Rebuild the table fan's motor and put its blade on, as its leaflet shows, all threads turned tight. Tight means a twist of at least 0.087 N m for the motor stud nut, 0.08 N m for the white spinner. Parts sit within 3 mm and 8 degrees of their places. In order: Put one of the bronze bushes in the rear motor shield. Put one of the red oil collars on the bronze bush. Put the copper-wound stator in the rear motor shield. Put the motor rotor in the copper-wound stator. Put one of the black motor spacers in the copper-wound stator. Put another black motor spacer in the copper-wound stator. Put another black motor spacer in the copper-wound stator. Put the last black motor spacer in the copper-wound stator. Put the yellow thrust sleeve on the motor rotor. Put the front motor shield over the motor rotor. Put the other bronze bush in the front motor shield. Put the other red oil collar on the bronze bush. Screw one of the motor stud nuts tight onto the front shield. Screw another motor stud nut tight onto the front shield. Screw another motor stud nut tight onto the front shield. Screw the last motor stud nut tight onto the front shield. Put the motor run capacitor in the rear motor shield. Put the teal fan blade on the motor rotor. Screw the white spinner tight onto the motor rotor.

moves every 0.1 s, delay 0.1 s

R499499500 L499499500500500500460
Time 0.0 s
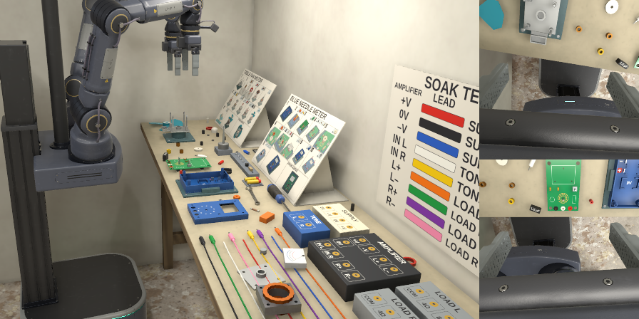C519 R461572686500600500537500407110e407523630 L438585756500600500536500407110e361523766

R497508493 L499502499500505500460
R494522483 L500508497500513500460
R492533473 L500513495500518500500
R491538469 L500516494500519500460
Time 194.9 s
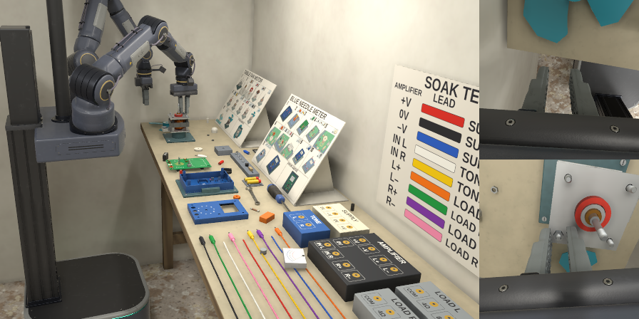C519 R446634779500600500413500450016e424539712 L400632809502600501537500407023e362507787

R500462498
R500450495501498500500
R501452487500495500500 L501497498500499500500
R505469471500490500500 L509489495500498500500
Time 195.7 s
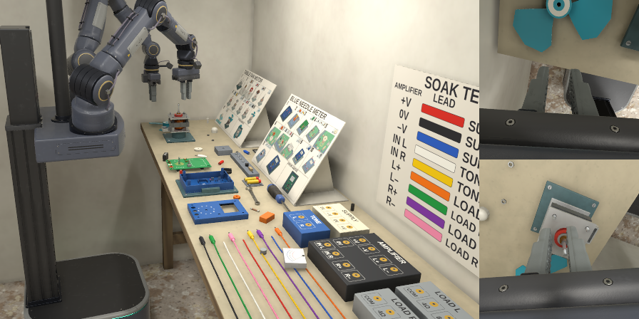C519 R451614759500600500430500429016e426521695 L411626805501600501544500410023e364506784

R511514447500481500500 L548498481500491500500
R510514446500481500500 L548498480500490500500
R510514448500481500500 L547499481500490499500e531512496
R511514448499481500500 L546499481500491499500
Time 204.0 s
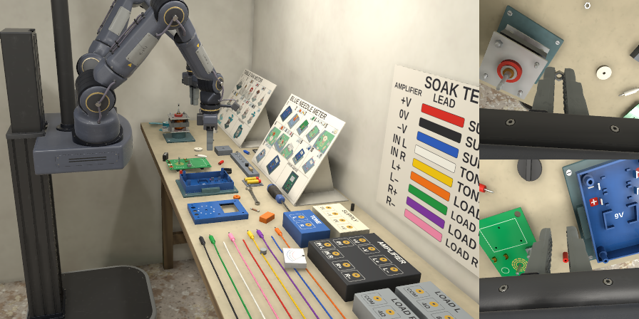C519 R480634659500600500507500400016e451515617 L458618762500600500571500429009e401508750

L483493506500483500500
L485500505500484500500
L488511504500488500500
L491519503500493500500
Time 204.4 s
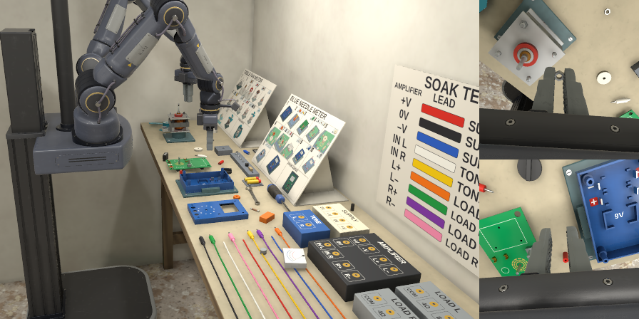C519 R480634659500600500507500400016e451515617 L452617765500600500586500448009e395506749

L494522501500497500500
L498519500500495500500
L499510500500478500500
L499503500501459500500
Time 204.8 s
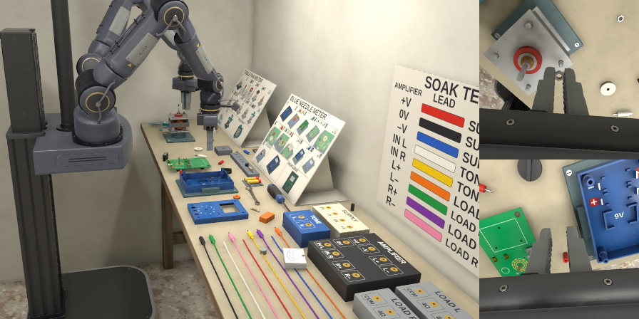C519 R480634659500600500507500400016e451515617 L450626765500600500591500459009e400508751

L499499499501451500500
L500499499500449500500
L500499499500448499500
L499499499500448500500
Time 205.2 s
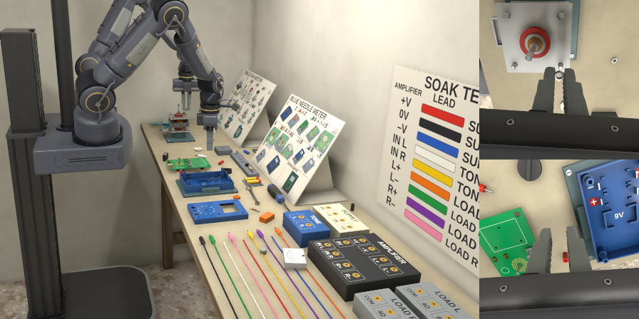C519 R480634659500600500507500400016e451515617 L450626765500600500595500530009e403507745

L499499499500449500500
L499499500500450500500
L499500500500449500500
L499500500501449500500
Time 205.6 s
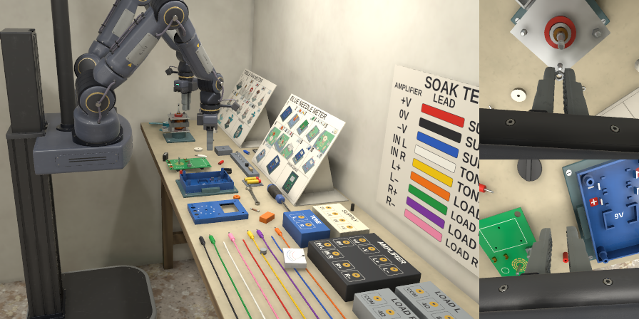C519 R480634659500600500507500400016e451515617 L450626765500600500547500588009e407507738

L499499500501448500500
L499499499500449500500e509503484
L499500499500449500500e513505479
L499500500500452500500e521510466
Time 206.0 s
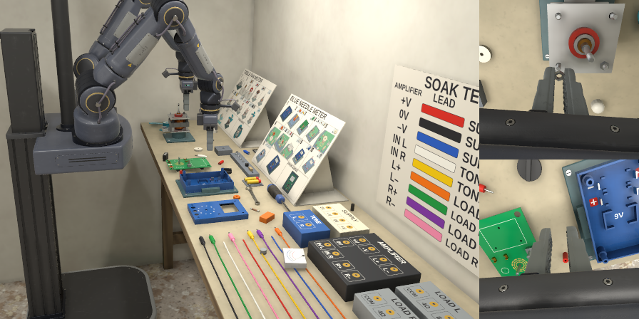C519 R480634659500600500507500400016e451515617 L450626765500600500471500596009e412508731

L499500500500470500500e519510470
L500500499
L499500500500499500500
hold
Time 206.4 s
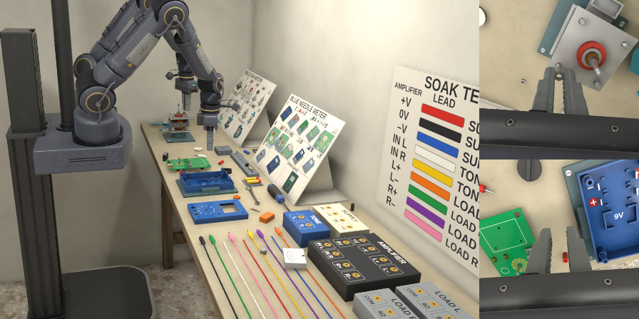C519 R480634659500600500507500400016e451515617 L451626765500600500439500579009e418511721

hold
hold
L500507499e509508495
L501514499e516513493
L501514500e513511497
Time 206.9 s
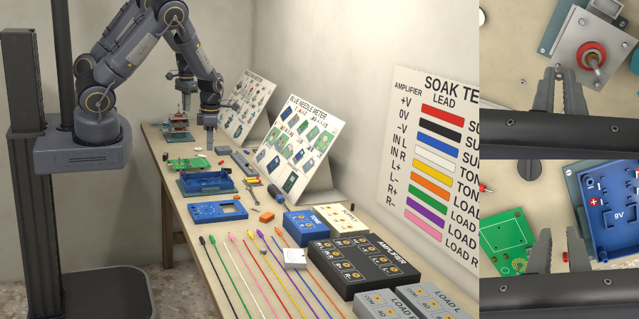C519 R480634659500600500507500400016e451515617 L450627765500600500439500579009e420513720

L500509501
L499506500
L499503499
hold
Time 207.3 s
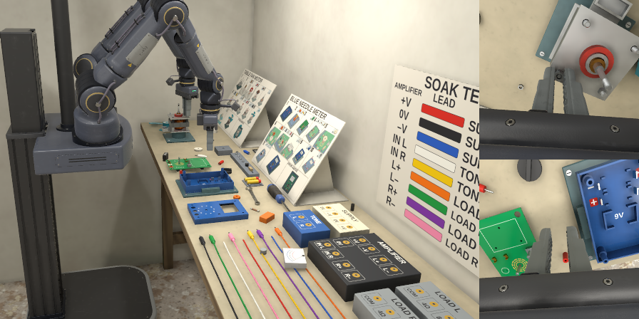C519 R480634659500600500507500400016e451515617 L451632765500600500439500580009e424516720

hold
L499501499500522500500
L499501499500544500500
L499501500500553499500
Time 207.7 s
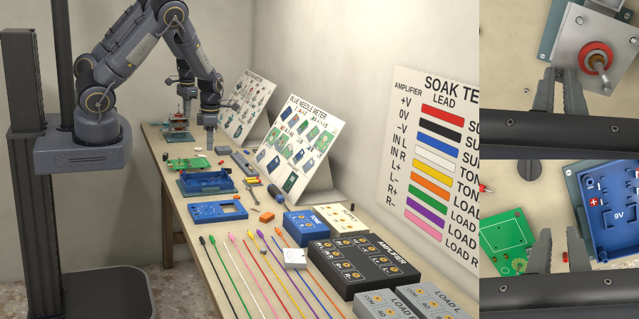C519 R480634659500600500507500400016e451515617 L451632765500600500458499591009e423515721

L499501500500553500500
L499501500500553500500
L499501500499555500500
L499500500499555500500
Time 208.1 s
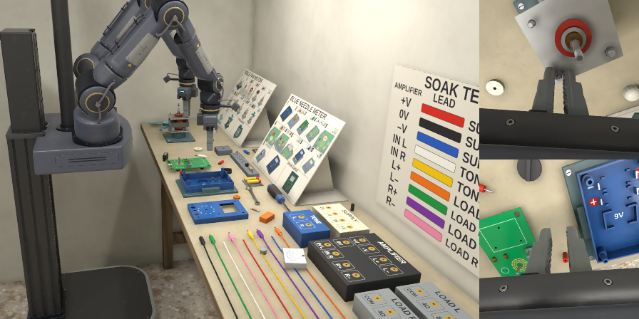C519 R480634659500600500507500400016e451516617 L451633765500600501535499594009e418512729

L499500500500554500500
L499500500500553500500
L499500500500554500500
L499500500500553500500
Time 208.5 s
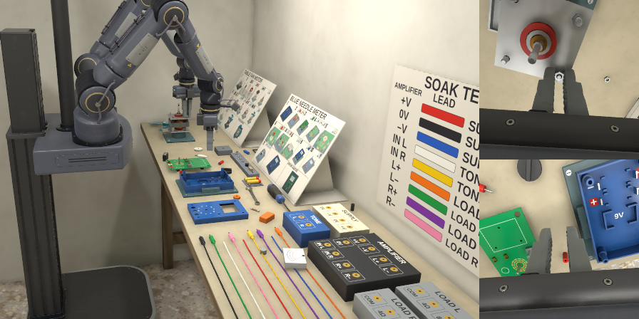C519 R480634659500600500507500400016e451516617 L451633765500600501592500539009e413511738

L499500500500553500500
L499500500500554500500
L499500500500553500500
L499500500500553500500
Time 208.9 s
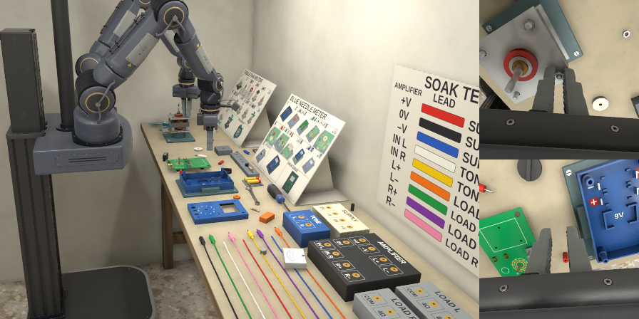C519 R480634659500600500507500400016e451515617 L451633765500600501592500461009e408511746

L499500500500553500500
L499500500500552501500
L499500500500553501500
L499500500500553500500
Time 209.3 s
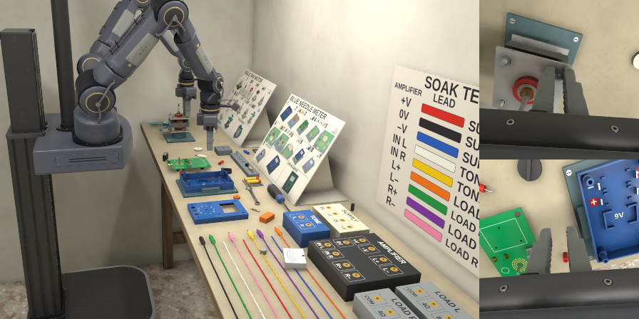C519 R480634659500600500507500400016e451515617 L451633765500600500536500407009e405512752

L499500500500553500500
L499500500500552500500
L499500500500554500500
L499500500500553500500
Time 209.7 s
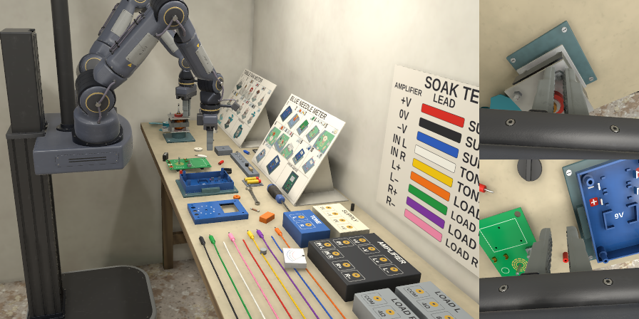C519 R480634659500600500507500400016e451515617 L451633765500600500458500409009e401513759

L499500500500553500500
L499500500500553500500
L499500500500554500500
L499500500500553500500
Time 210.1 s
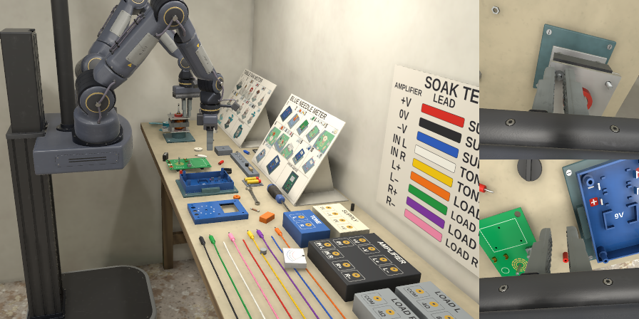C519 R480634659500600500507500400016e451515617 L451633765500600500406500467009e398516764

L499500500500552500500
L499500500500553500500
L499500500500553500500
L499500500500554500500
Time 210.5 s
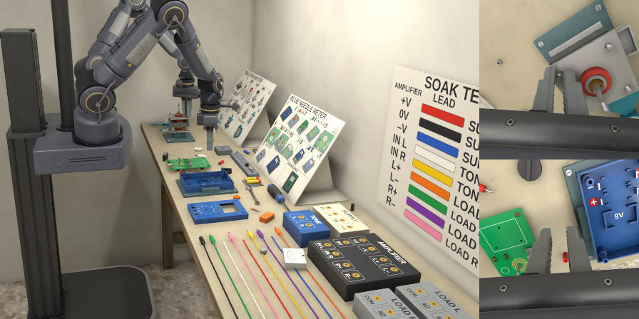C519 R480634659500600500507500400016e451515617 L451633765500600500411500545009e396518769

L499500500500553500500
L499500500500552500500
L499500500500548500510
L499500500500531500507
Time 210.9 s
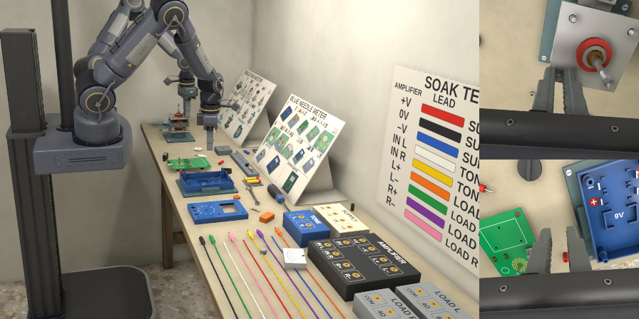C519 R480634659500600500507500400016e451515617 L451633765500600500469500595009e393522774

L499500500500511500500
hold
hold
hold
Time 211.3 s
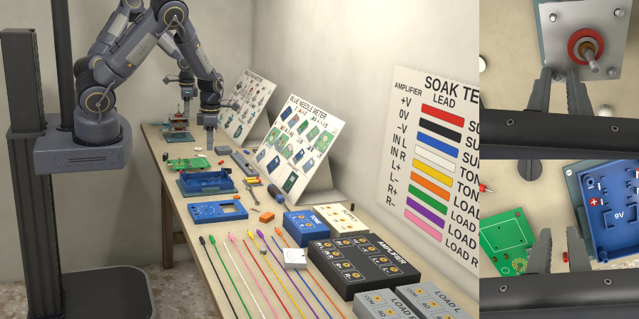C519 R480634659500600500507500400016e451515617 L451633765500600500487500599016e392523775

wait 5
L499499498
hold
hold
hold
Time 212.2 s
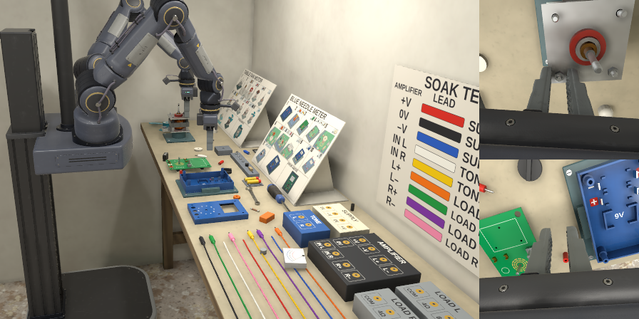C519 R480634659500600500507500400016e451515617 L451633765500600500487500599016e392523775

L500500500501477500500
L500500500501454500500
L499499499500446500500
L499499499500445499500
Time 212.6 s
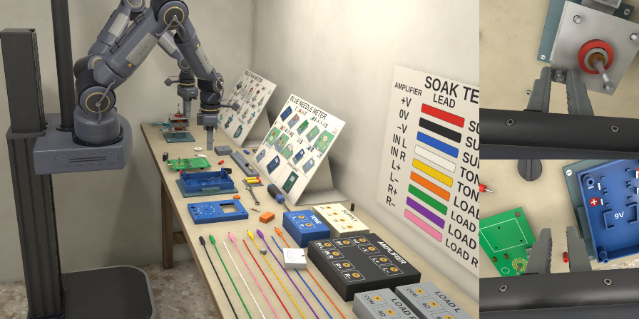C519 R480634659500600500507500400016e451515617 L451633765500600500446500584016e394521773

L499499500500445499500
L499499499500445500500
L499499499500444500500
L499499499500444500500
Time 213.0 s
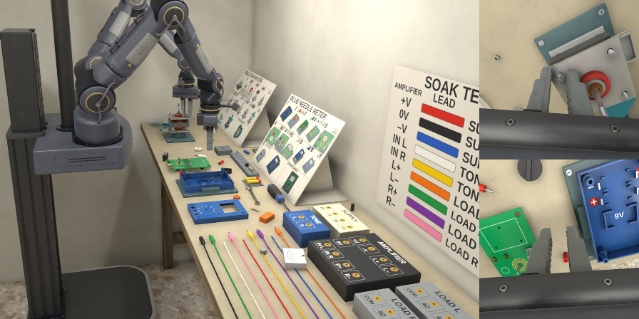C519 R480634659500600500507500400016e451515617 L451633765500600500401500516016e396518768

L499499500500445500500
L499499500500445500500
L499499499500445500500
L499499499500444500500
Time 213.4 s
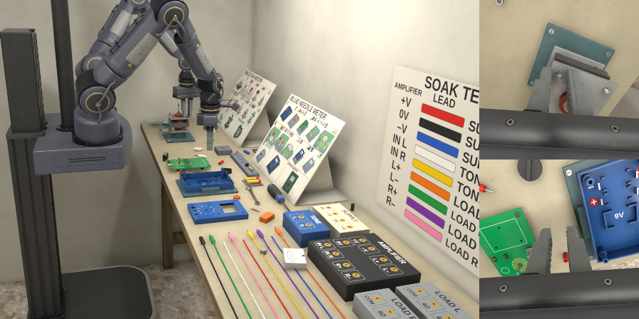C519 R480634659500600500507500400016e451515617 L451633765500600500423500437016e399515763

L499499499500445500500
L499500500500445500500
L499500500500446500500
L500499499500446500500
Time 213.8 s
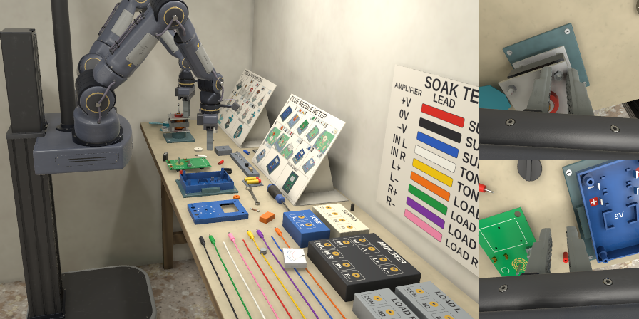C519 R480634659500600500507500400016e451515617 L451633765500600500505500400016e403512756

L499499499500445500500
L499499499500444500500
L499500499500445500500e508499487
L499500500500446500500
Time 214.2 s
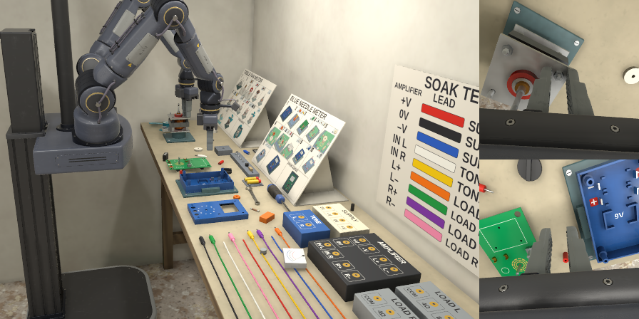C519 R480634659500600500507500400016e451515617 L451633765500600500571500430016e406511750

L499499500500445500500
L499499499500444500500
L499499499500445500500
L499499500500445500500
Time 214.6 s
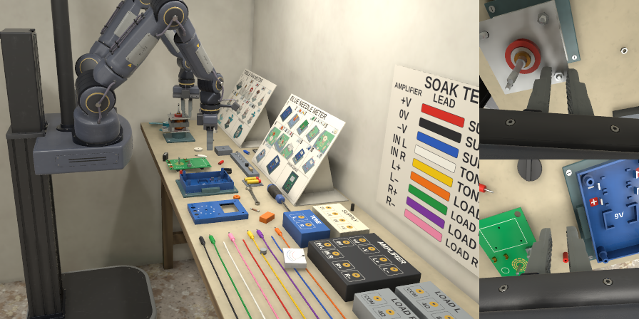C519 R480634659500600500507500400016e451516617 L451633765500600500600500506016e410511744

L499500500500445500500
L499500499500445500500
L499499499501446500500
L499499500501444500500
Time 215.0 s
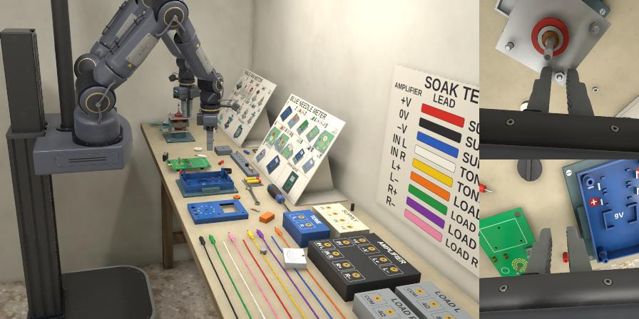C519 R480634659500600500507500400016e451516617 L451633765500600500563500578016e414511736

L500499500500444500500
L500500500500449500500
L499500499500468500500
L499499499500489499500
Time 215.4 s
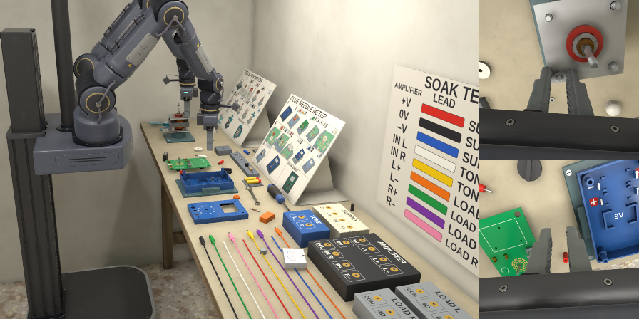C519 R480634659500600500507500400016e451516617 L451633765500600500491500600016e420514726

hold
L499499500500500500484
L499500500
hold
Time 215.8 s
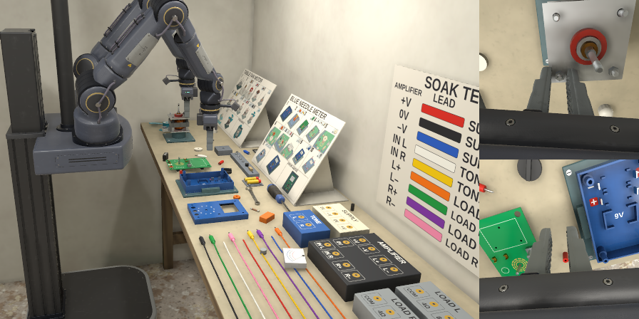C519 R480634659500600500507500400016e451516617 L451633765500600500486500599015e420514725

L499500499500501500500
hold
hold
L499500499500523500500
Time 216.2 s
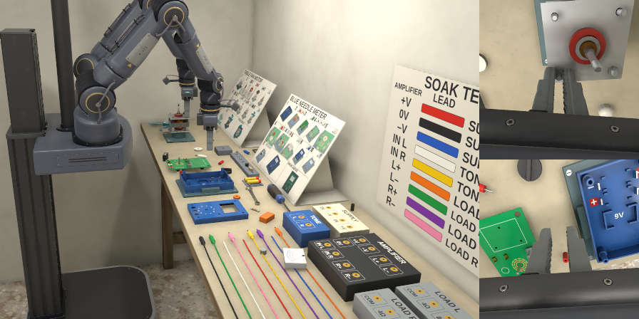C519 R480634659500600500507500400016e451516617 L451633765500600500487500599009e420514725

L499500499500546500500
L499500499500556500500
L499500499500556500500
L499500499499556500500
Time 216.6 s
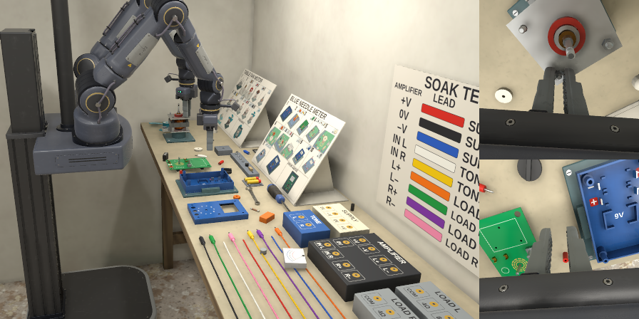C519 R480634659500600500507500400016e451516617 L451633765500600501550499587009e417512731

L499500499499555500500
L499500500500556500500
L499500500500555500500
L499500500500556500500
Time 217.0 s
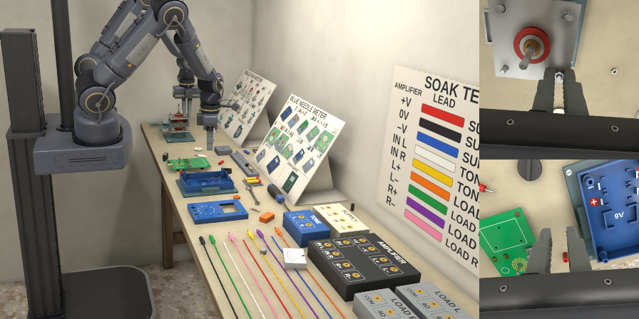C519 R480634659500600500507500400016e451516617 L451633765500600501598500521009e412511740

L499500500500556500500
L499500500500555500500
L500500500500555500500
L500500500500554500500
